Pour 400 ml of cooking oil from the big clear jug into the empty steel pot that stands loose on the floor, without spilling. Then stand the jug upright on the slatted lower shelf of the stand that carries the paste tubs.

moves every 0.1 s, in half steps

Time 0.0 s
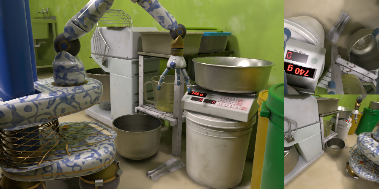C515 R540565529500600500434500575142t500418647i571541647m429541647e475455522

hold
R493500510501500499500t500506500i495497500m505497500
R484502526506502497500t500512500i490494500m510494500
R470506549513504495500t500511500i490494500m510494500
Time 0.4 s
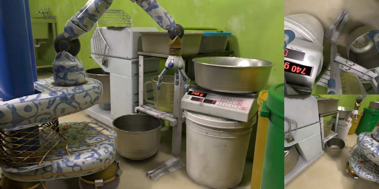C515 R538566532502600503434499576130t500427647i563536647m437536647e474454522

R460510572518506492500t500509499i491495499m509495499
R455512589522508491500t500506500i491495500m509495500
R452512598525508491500t500505500i490495500m510495500
R455512600527508489500t500506500i490494500m510494500
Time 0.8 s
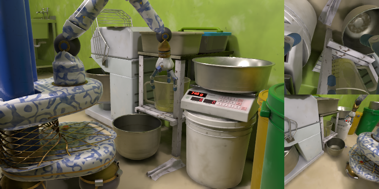C515 R529568551509598518438491578107t500435647i552530647m448530647e469450523

R459512605527508489500t500507500i490494500m510494500
R467512609527508489500t500508500i491495500m509495500
R474512610527508489500t500508500i496498500m504498500
R482512609527508489500t500508500i497498500m503498500
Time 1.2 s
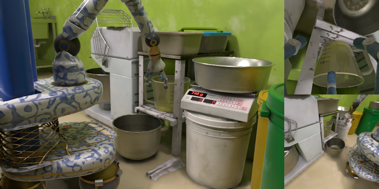C515 R523571574518592534442482579087t500445647i543525647m457525647e468450524

R489510608525508491500t500504500i500499500m500499500
R494508591521506492500t500503500i490494499m510494499
R499506568517504494500t500500499i499500500m501500500
R501502540t500502500i498499500m502499500
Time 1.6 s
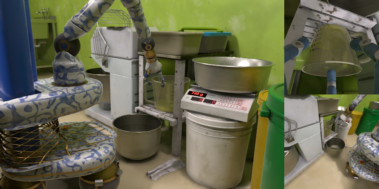C515 R522572591524586544444475579078t500449646i539522647m461522647e473454525

R501500517504502498500t500503500i504502500m496502500
R502500504
Rm498501500
hold
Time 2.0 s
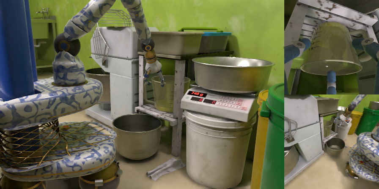C515 R522572592525586545444475579080t500452647i542524646m459524647e474455526

hold
R503500508t500503500i497498500m503498500
R510500518t500505500i496498500m504498500
R517502532t500505500i496498500m504498500
R522504540501500499500t500505500i496498500m504498500
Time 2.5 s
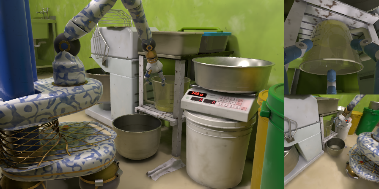C515 R524573596524586545444474579072t500456647i539522646m462522647e475456529

R525512546500500500500t500505500i496498500m504498500
R527520547t500505500i496498500m504498500
R524530545497500500500t500505500i496498500m504497500
R518538536496500502500t500505500i496498500m504497500
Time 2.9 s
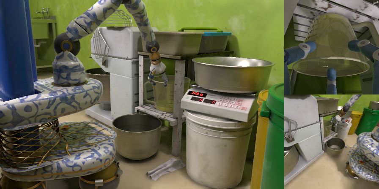C515 R530577605524586545444475579062t500462647i534520647m466520647e478461538

R514544526494500503500t500505500i496498500m505497500
R511546521493500502500t500505500i496497500m505498500
R509548517492500503500t500505500i496497500m505498500
R507546513492500503500t500505500i496497500m505498500
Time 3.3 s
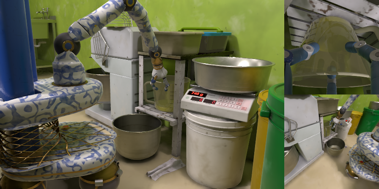C515 R532586610521589540445477580050t500468647i530517647m471517647e481469548

R506546511492502503500t500505500i496498500m504497500e501534548
R505544510492502503500t500505500i496498500m504497500
R505540510490500505500t500505500i496498500m504497500
R506534508492500503500t500505500i496498500m505497500
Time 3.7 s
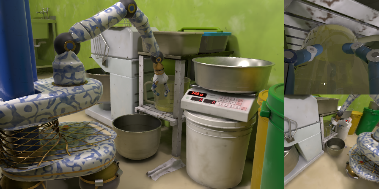C515 R533596612518592535446480582038t500474647i525514647m476513647e481476557

R503524508494500503500t500505500i496498500m505498500
R502516504496500502500t500505500i496498500m505497500
R501508501t500505500i496498500m505497500
Rt500505500i496498500m505497500
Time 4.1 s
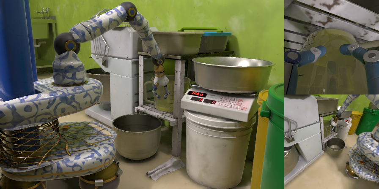C515 R534600613517593532446482582026t500481647i521512647m482510647e481480561

Rt500505500i496498500m505497500
Rt500505500i496497500m505497500
Rt500505500i496497500m505497500
Rt500505500i496497500m505497500
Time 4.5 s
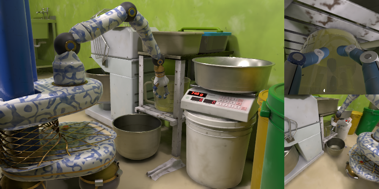C515 R534600613517593532446482582014t500487647i516509647m488507647e481480561

Rt500505500i495498500m505497500
Rt500505500i495498500m501499499
Rt500505500i495498500
Rt500505500i495497500
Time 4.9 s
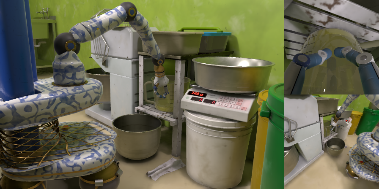C515 R534600613517593532446482582006t500492647i511507647m489506647e481480561

Ri495497499
Ri495497500
hold
R499500501t500511494i489493493m512493493
Rt500520488i479488483m522487485
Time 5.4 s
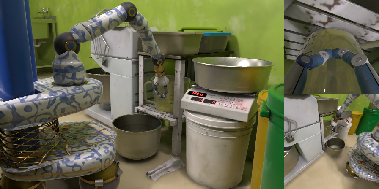C515 R534600613517593531446482582001t500494647i506504647m489506647e481480561

Rt500526482i473484475m529483477
Rt500519488i479488484m522487485
Rt500517489i481489485m520488486
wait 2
R500496500501500499500
R500494500504500498500i481489486
R500490500506500497500
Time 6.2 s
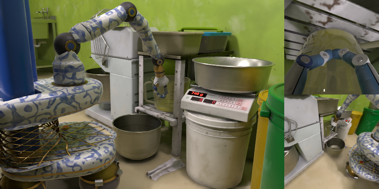C515 R534600613517593532446482582000t500495647i506504646m490506646e482480560

R501484501510500495500t500519487i478487483m523487483
R500482500511500494500t500522486i476486481m525485481
R501480499511500494500t500524484i474485478m528484478
R501476501513500493500
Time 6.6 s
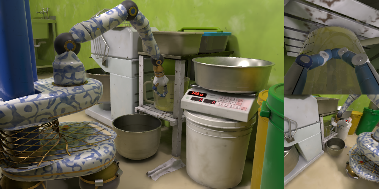C515 R534598613520591536445480581000t500494647i507502646m490505646e483478556

R501478501514500494500
R501482501514500494500
R500480500514500494500
hold
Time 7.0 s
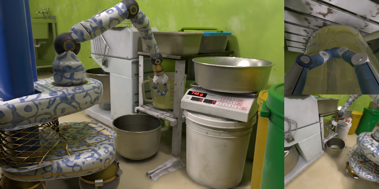C515 R534595613522589540445478580000t500494647i508500646m491505646e484476552

R499490499511500497500
Rm526484478
R500494500
R499494501510500498500
